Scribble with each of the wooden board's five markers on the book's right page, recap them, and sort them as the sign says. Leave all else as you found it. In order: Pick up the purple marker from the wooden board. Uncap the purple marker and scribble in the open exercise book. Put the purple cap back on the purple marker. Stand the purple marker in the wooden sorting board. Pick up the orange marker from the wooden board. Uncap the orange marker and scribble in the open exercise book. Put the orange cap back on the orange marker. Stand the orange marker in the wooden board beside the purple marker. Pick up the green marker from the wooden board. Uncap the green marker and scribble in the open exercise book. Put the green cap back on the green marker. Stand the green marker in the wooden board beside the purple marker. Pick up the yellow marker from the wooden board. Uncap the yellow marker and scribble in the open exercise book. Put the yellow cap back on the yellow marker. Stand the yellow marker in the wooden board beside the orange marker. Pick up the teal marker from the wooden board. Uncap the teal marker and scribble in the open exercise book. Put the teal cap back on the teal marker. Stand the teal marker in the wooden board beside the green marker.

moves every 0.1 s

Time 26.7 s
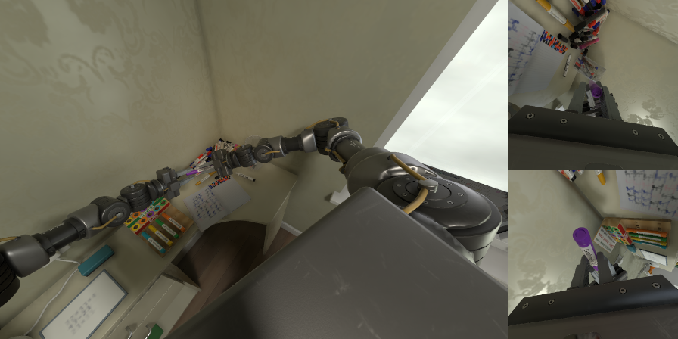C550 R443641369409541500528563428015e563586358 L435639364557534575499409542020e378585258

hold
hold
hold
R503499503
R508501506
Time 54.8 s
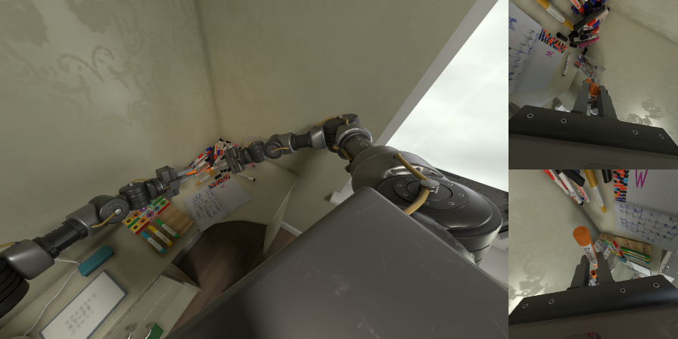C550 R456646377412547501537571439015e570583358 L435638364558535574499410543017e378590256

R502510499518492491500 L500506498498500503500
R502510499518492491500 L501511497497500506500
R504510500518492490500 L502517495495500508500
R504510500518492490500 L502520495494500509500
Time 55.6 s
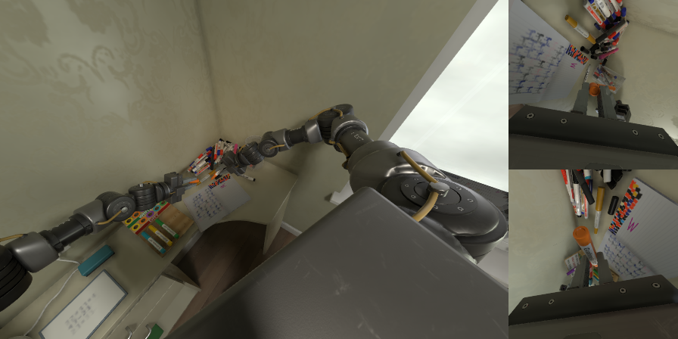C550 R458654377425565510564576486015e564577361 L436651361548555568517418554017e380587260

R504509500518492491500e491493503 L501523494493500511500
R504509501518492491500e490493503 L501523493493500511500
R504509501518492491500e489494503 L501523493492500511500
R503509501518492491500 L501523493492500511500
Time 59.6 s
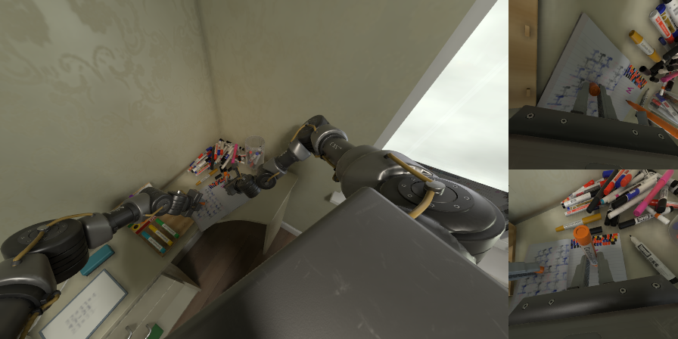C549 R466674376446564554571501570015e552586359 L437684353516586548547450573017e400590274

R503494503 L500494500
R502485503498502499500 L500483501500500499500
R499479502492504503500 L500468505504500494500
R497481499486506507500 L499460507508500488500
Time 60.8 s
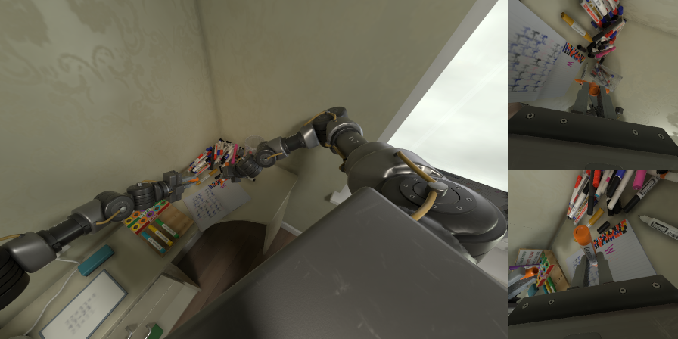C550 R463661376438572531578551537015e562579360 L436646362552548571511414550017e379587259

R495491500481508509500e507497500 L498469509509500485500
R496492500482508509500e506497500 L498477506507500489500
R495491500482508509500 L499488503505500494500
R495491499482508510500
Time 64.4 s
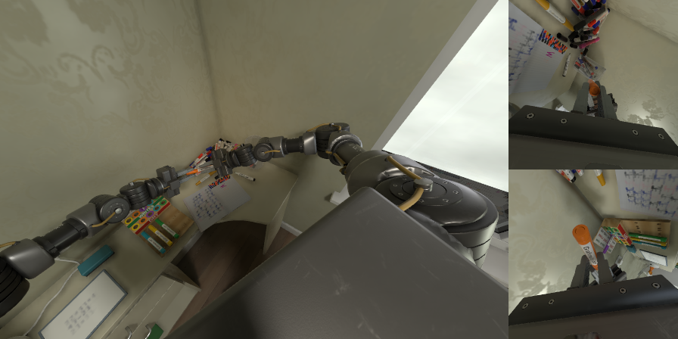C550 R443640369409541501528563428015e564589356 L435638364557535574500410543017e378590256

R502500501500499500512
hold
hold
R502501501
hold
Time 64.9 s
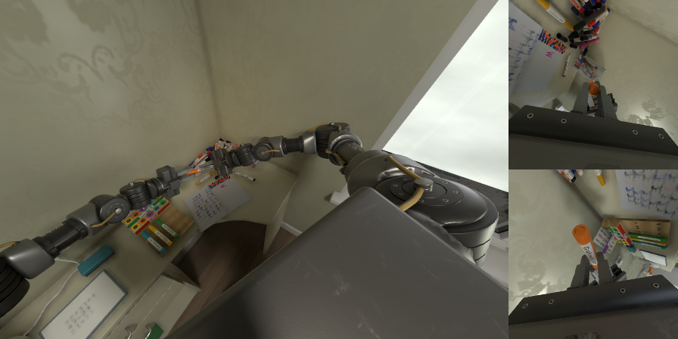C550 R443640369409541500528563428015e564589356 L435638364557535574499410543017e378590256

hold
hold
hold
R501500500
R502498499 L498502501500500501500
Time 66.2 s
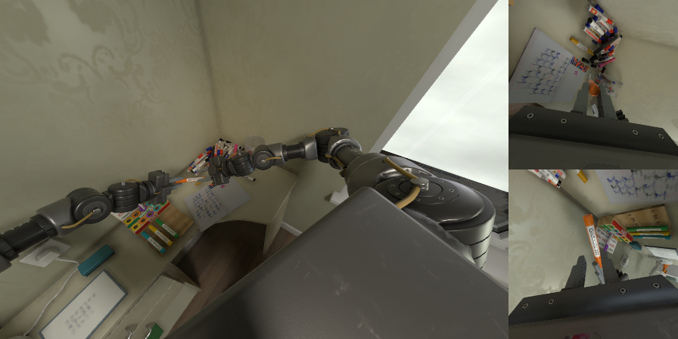C550 R441641359411545510518553417027e564593354 L424641354536561570525421556017e370576254

R485515479491512496500 L481501477491497519500
R485515478491513496500 L481501477491497519500
R485515478491513497500 L480500477491496519500
R485515478491513497500 L480501476490496519500
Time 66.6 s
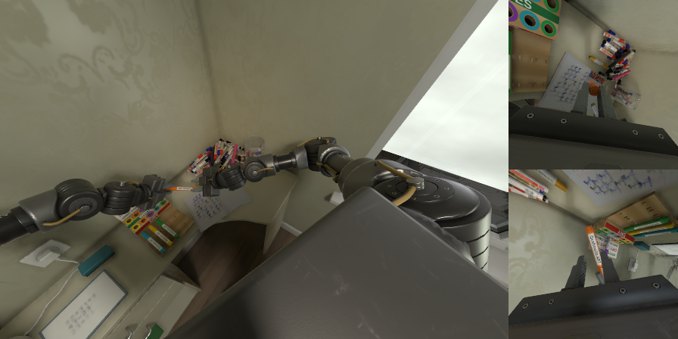C550 R435647351416551518506542409027e556601351 L416641345516576563541437566017e368566255

R485515478490513497500e475515491 L481500476490496519500
R485514478490513497500e473514490 L481500477491497520500
R485515478491512496500e474515488 L481499477491497519500
R486515478491512496500e474517485 L480499476491497519500
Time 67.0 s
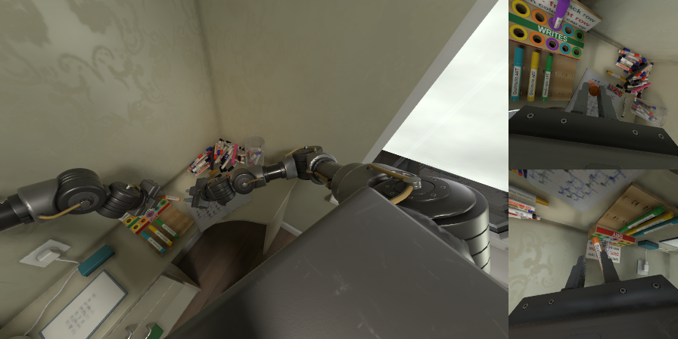C550 R429653343422557525491530405027e546607347 L409641335493584554551457574017e371558259

R485514478491512497500 L480499476491496519500
R485514478491512497500 L480499476491496519500
R485515477491512497500 L480498476491496519500e523484524
R486515478491513496500e473517479 L480499477491496520500e528485526
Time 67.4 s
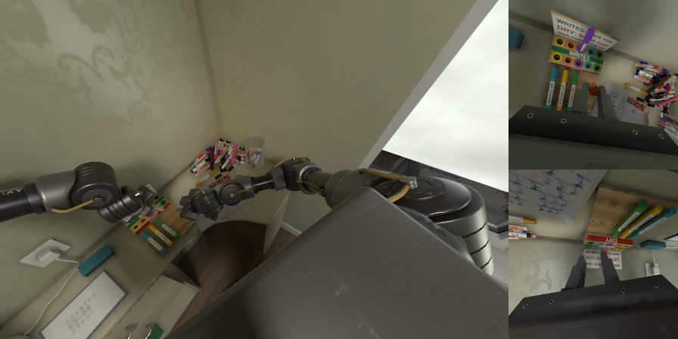C550 R423658334429563530477519405027e536613340 L401640326469584544556479580017e377551267

R487515478491513496500e474515477 L478501479491496519500e532484527
R487512481492511497500 L474508488493496517500e526495521
R489513481493509497500 L471517497496497513500e515508513
R492508487495507498500 L477519504498498508500
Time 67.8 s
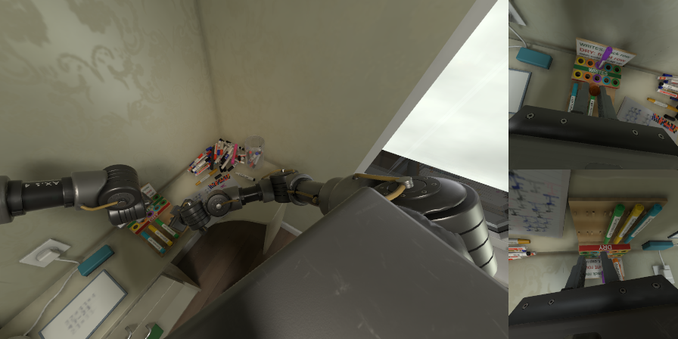C550 R418664327436570533463509408027e526619332 L391643321449579535555499584017e386549274

R494505492496505499500 L484515506500500504500
R498503497 L493508504
hold
hold
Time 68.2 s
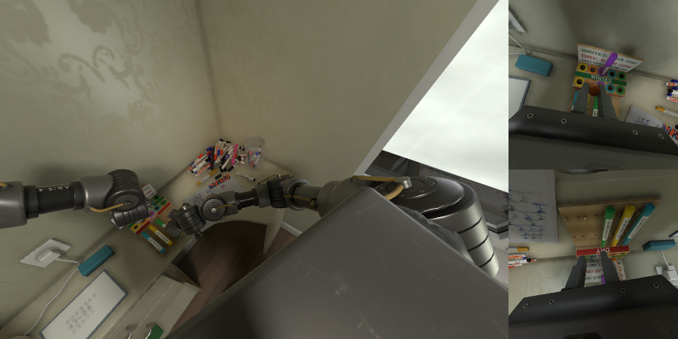C550 R417666324438572533459507409027e525621329 L387647323446577535555501584017e386553274

hold
hold
hold
hold
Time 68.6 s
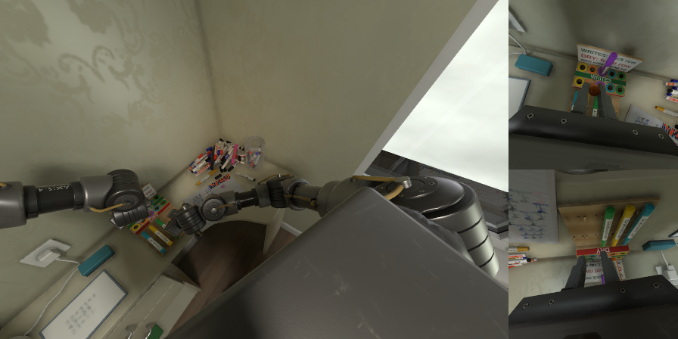C550 R417666324438572533459507409027e525621329 L387647323446577535555500584017e386553274

hold
L500503500
L499507501500500499500
L499509501
L499508500
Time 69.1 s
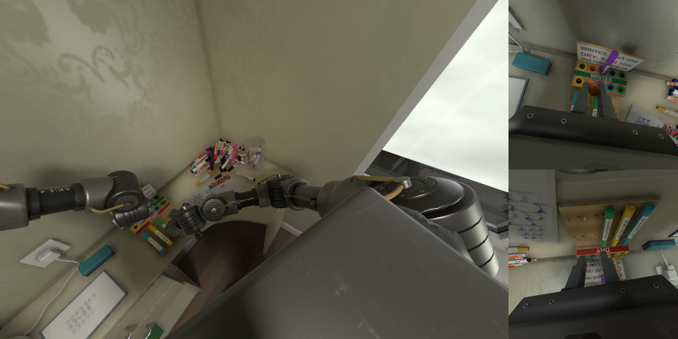C550 R417666324438572533459507409027e525621329 L386650323447577535555500584017e386554274

L501506499
L503504498
L502502499499500499500
L500501500497500496500
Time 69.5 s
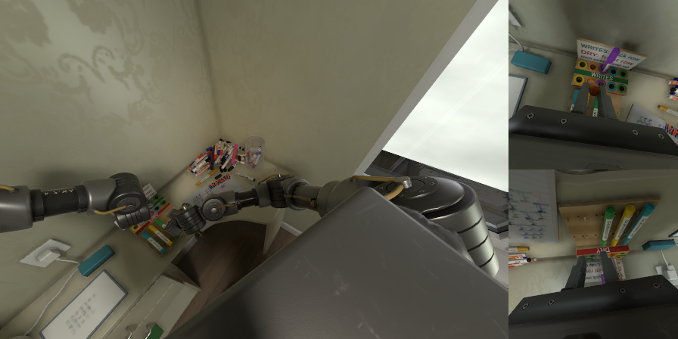C550 R417666324438571533459507409027e525621329 L387651323447578535555500584017e386556274

L494501503495500492500
L490501506492500488500
L488502507491500486500
R499500499 L488502508491500486500
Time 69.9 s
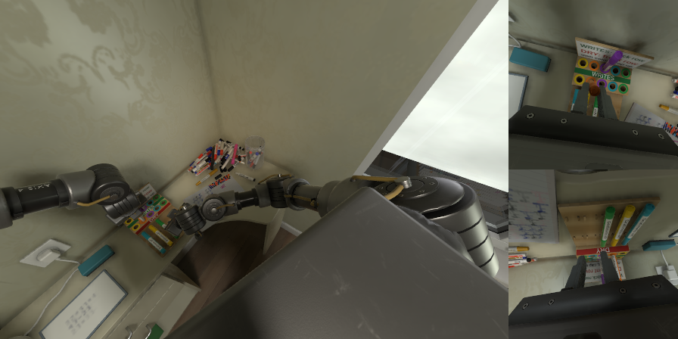C550 R417666324438572533459507409027e525621329 L383652325459587526555501584017e381554270

R498502496499502499500 L489503508492500487500
R496505492497505499500 L490504507493500489500
R492509486495508499500 L493508505496500492500
R489512482494511499500 L495510503497500495500
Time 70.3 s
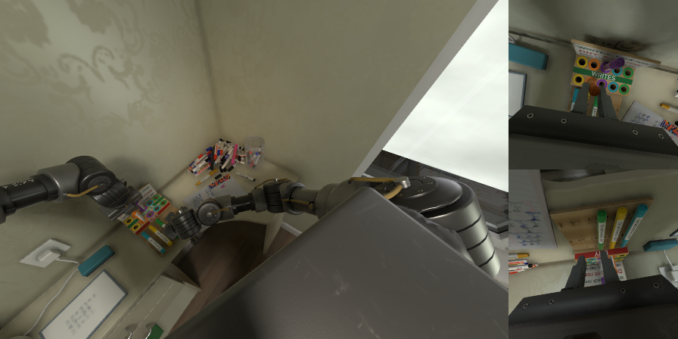C550 R415668321441574534453503412027e522622325 L379654328471594519555500584017e379554268

R489511483495510498500 L497511501
R492508487496507498500 L499509500
R496503495498504499500 L501506500
hold
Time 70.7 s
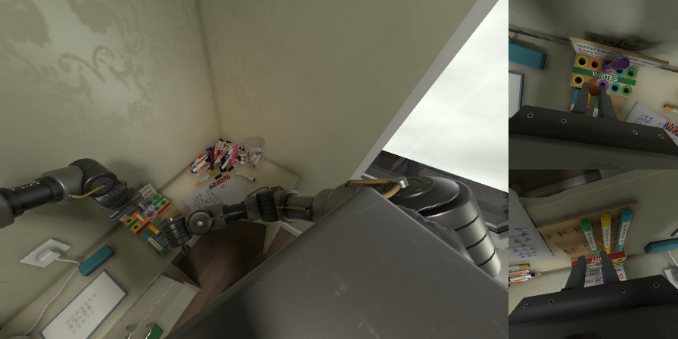C550 R412671317446577535445500416027e516624319 L379657328472594518555500584017e380557269

R501500500
hold
hold
hold
R497504502 L500500500500500500510
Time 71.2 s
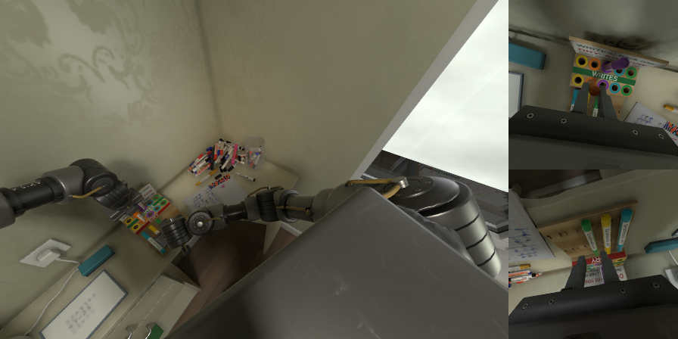C550 R412671317446576535445500417027e516624319 L379657328472594518555500584017e380557269

R493510505 L500500500500500500506
R486520509
R481526512500499500500
R482526512
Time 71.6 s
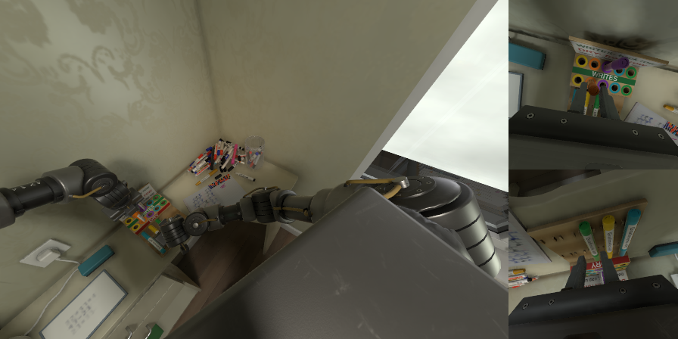C550 R407678320446577535445500416027e511623317 L379657328472594518555500584023e380557269

R487521509 L500499499
R493514505 L501495499
R496508502500500500473 L503489498
L505481497
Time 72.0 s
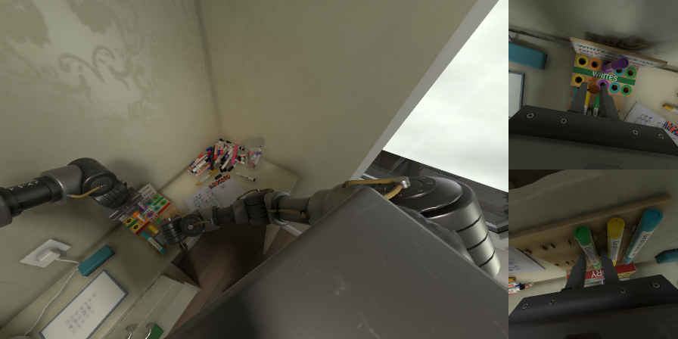C550 R403684322446577535445500416027e507622315 L379656328472594518555500584023e379556269

L506475496
R500500500 L505477497
L504483497
hold
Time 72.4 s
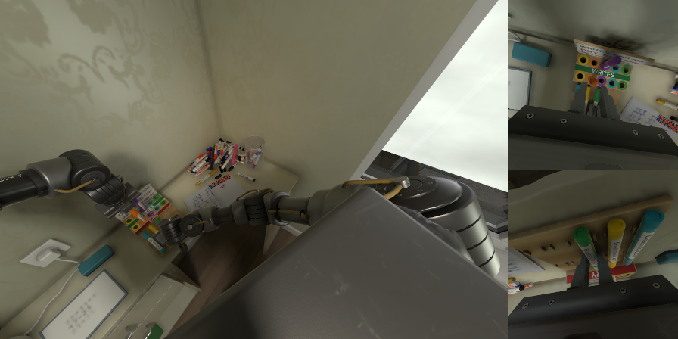C550 R403684322446577535445500416015e507622315 L381648327472594518555500584023e378550268

L501497500
hold
hold
hold
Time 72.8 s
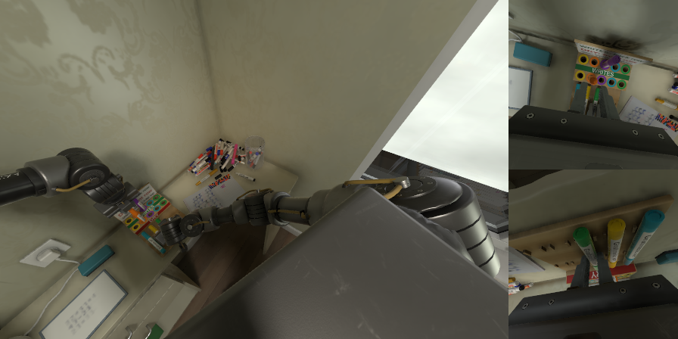C550 R403684322446577535445500416015e507622315 L381647326472594518555500584023e378550267

R501494499 L502499501502500498511
R503486499e505498509 L505498504505500496500e494497495
R508474503502497501500 L510498508509499493500
R513466510505493502500 L515496511512499491500
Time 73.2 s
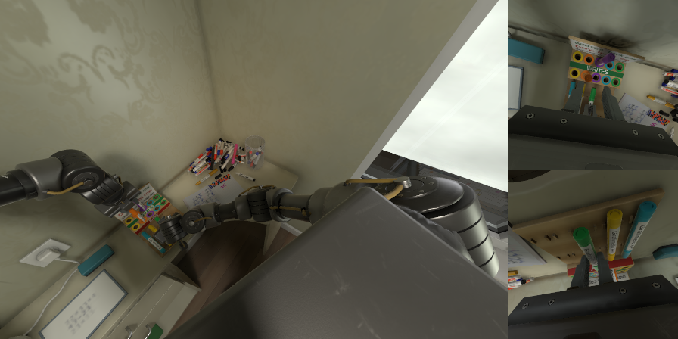C550 R405678323445576535447501415015e509621318 L384646329478594525554490584034e376549266

R518465519509488503500 L518495514514499489500
R521471525511485504500 L520494516515500488500
R522477529512483504500 L519494516516499487500
R522479530512483504500 L520494515516499486500
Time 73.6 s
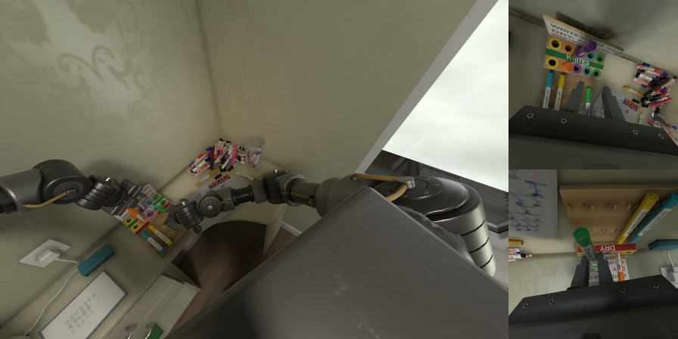C550 R413666332434568533465512407015e521617331 L391644334492590543549466580034e369552258

R521479530513482504500e535477537 L519494515516499486500
R522480528513483504500e535475533 L520494515515500486500
R522480529512483505500 L521493515514501485500
R522481528512483504500 L521492515513502485500
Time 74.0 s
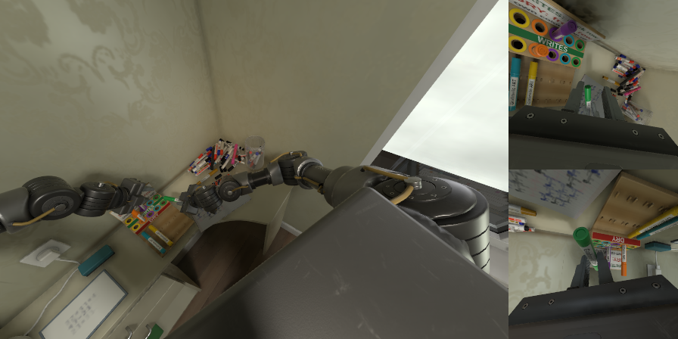C550 R422659344424558528486527405015e535608344 L399642340509580560540442571034e364559251

R522480529512483504500 L521492515513502484500
R522479528513483504500 L521492514512502483500
R522480528512483505500 L521493514511503482500
R522480528512483505500 L521492514510504482500
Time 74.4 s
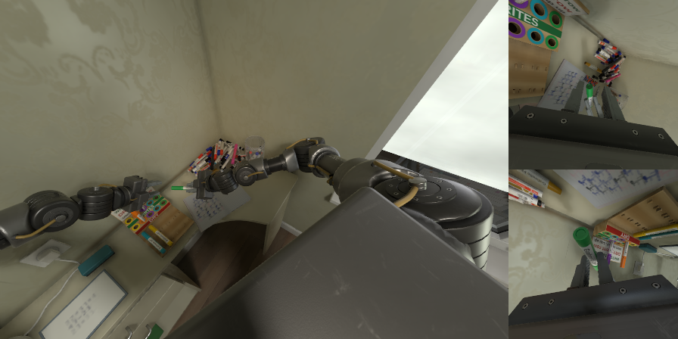C550 R430651354415550518505542409015e549600351 L407639346527566570527425560034e362567245

R522480528512482504500e528475514 L521492513509505482500e502520496
R522480528513483504500e525474513 L521491513509506482500e504519498
R522481527512483504500 L521492513509506482500
R521483524511485504500 L522493514508506482500
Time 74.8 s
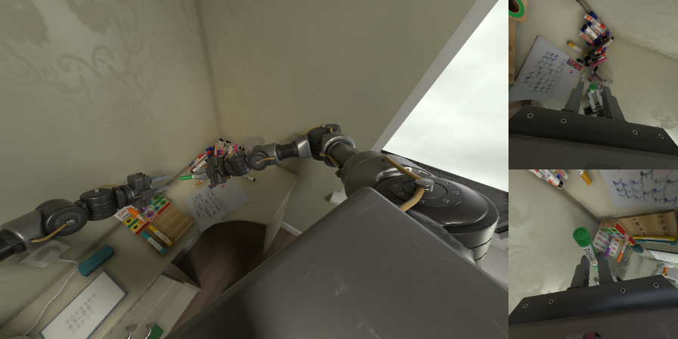C550 R439643365410543506522557421015e559591356 L415635351546549574512414549034e364575244

R517486519508488503500 L526494516507505483500
R511491512506492502500 L529497517506504486500
R505495506503496501500 L527500516504502491500
L519503512
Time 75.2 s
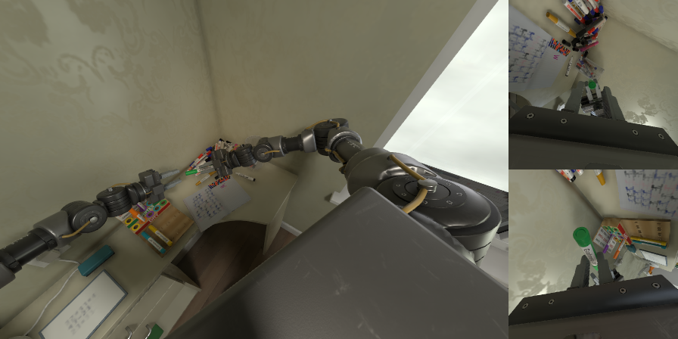C550 R443640369409541500528563428015e563586357 L425635357557535574500410543034e369584248

L509502506
L504501502
hold
R500500500
hold
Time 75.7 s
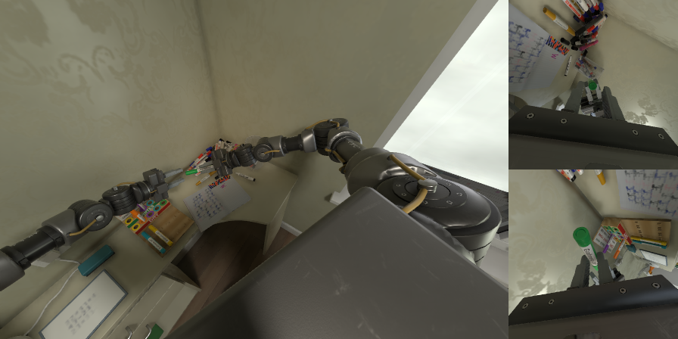C550 R443640369409541501528563428015e563586358 L427635358557535575499410543034e371585250

hold
L503501502
L507502505
L515504509500501500500
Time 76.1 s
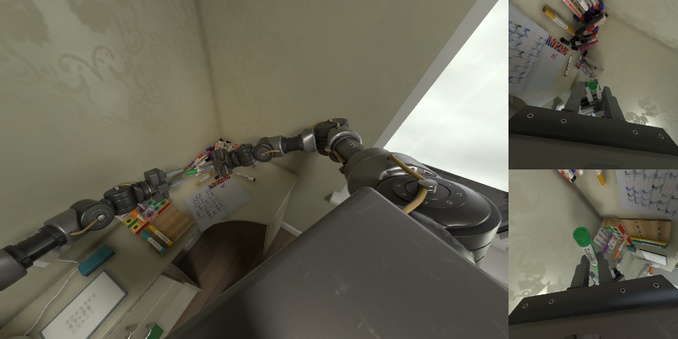C550 R443640369409541501528563428015e563586358 L428636359557535575499410543034e372586251

L519505512
L518505512
L513504509
hold
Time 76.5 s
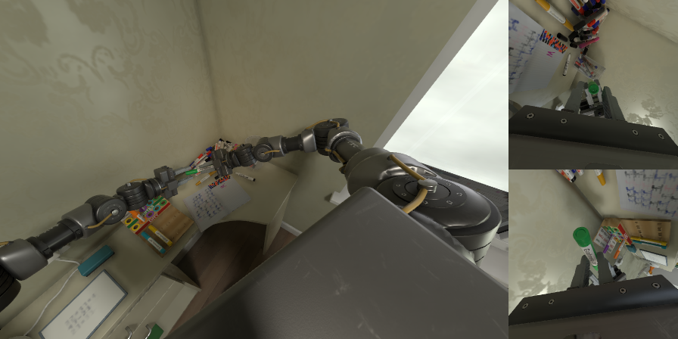C550 R443640369409541501528563428015e563586357 L435637363557535574500410543034e377588256

hold
hold
L500500500500500500466
hold
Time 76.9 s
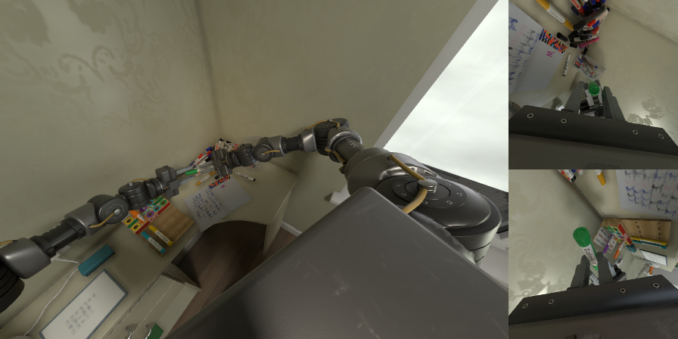C550 R443640369409541501528563428015e563586358 L435638364557535574500410543034e378588256

L501500500
hold
hold
hold
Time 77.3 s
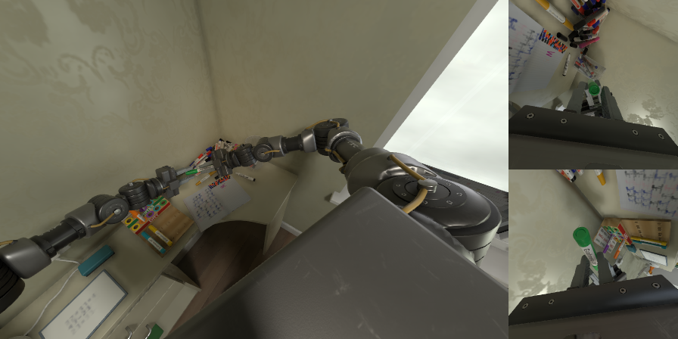C550 R443640369409541501528563428015e563586358 L435638364557535574500410543023e378588256

hold
hold
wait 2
R504501502
R509503505
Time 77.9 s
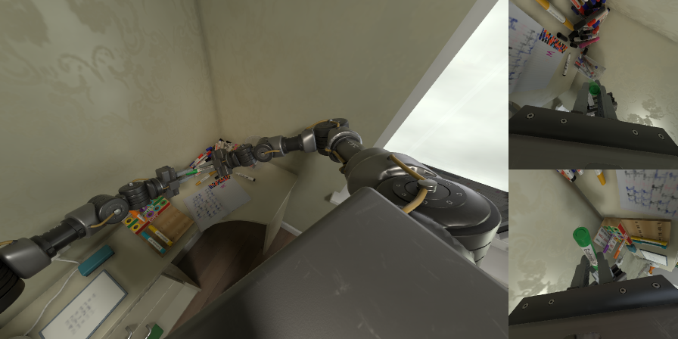C550 R443640369409541500528563428015e563586358 L435638364557535574500410543017e378588256

R516505511
R524508516501500499500
R530511518504498498500
R528512515507496496500
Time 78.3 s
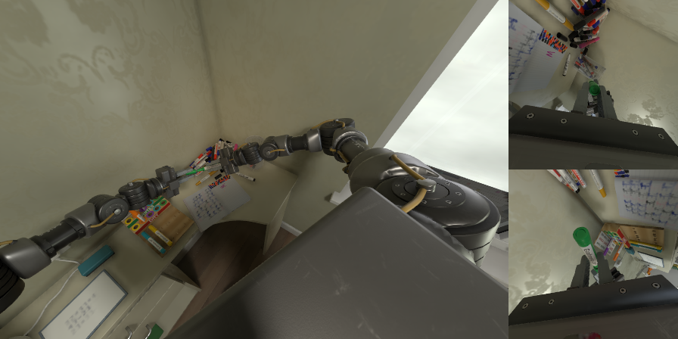C550 R451643374409542500529564429015e568586357 L435638364557535574500410543017e377588256

R521512510512495494500
R512511504515494492500
R505510498517492491500e495488506 L500503499499500501500
R503509497518492491500e493487506 L500506498498500502500e500496503
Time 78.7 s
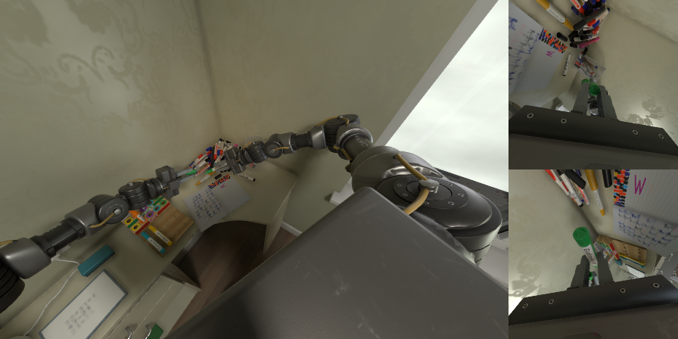C550 R457647377413550501541572444015e570582358 L435638364557536574500410543017e377588256

R504510498518492491500 L501512496497500505500e501494505
R505510498518492491500 L501516496495500508500
R506510499518492491500 L502521495494500510500
R505510498518492491500 L502522494493500510500
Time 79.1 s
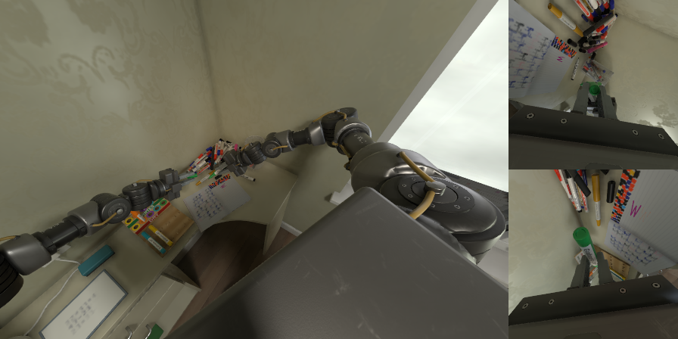C550 R458651376419559506554577468015e568579360 L435644362554545572508413548017e378586258

R505510499518492491500 L501524493493500511500
R505509499517492491500 L500523493493500511500
R505509499517492490500 L501523494493500511500
R505509498518492491500 L501523494493500511500
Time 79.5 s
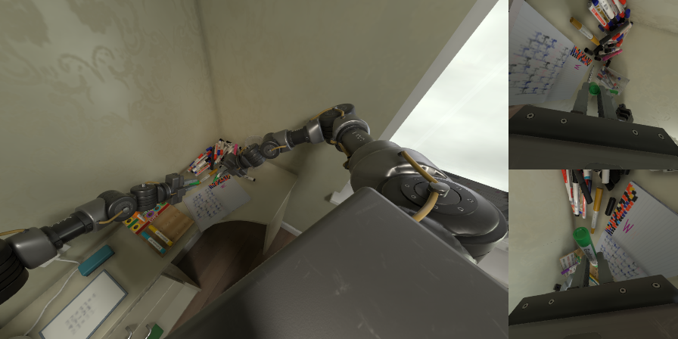C550 R460655375426567512566575492015e566576361 L436653360546558567520420556017e381584262

R505509499518492491500 L501523493493500511500
R505509499518492491500 L501523493493500511500
R505508500518493491500 L501523493493500511500
R505509499518493491500e491497502 L501523494493500511500
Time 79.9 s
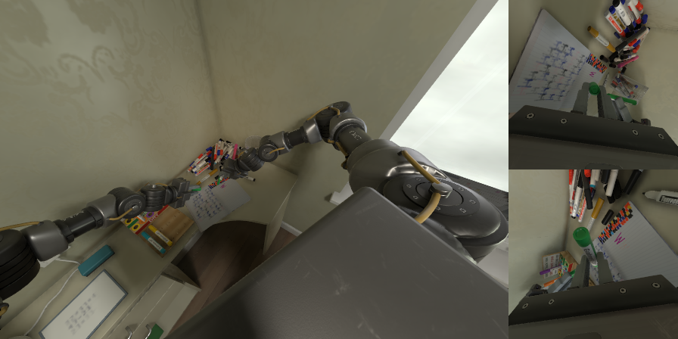C550 R462659375433571521574565517015e563576361 L436662357537570561531429563017e384583266

R505509499518492491500 L500523493493500511500
R504508499518492491500 L501522493493500511500
R505508499517492491500 L500522493493499511500
R505508499517492491500 L501523493493499511500e520499515
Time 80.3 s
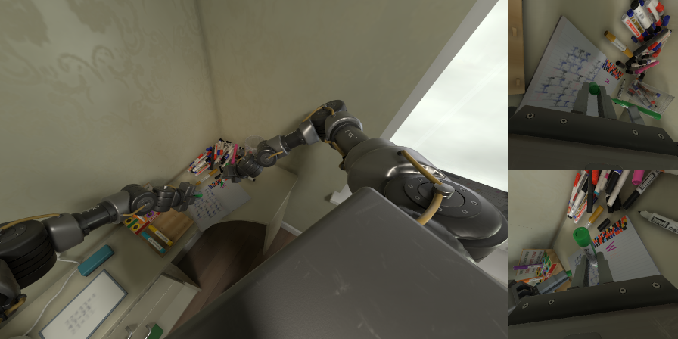C550 R464662375439573532578549539015e560575362 L436670355526580554541440569017e390583270

R505508499518492491500 L501524493493500510500
R504507500518492491500 L500524495494500509500
R505508499518492491500 L500523496496500505500
R504507499518492491500 L500520498
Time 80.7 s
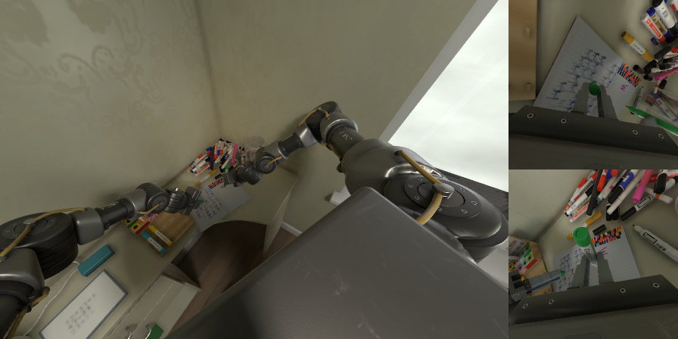C550 R466665375444571542578528557015e556577361 L437680353516586548547451573017e398585275

R504508499518492491500 L500514499
R504508500517493492500e495513496 L500509499
R503515500514494494500e495519494 L500505500
R503523499511496495500e497525491
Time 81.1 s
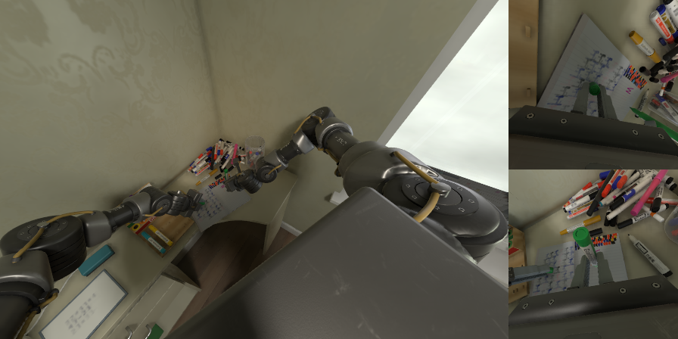C550 R468669375447567552573505568015e554581360 L437684353517586548547450573017e400588275

R501520500e498522492
R499513499502499499500e501516494 L500504500499500500500
R494505494
R489505486
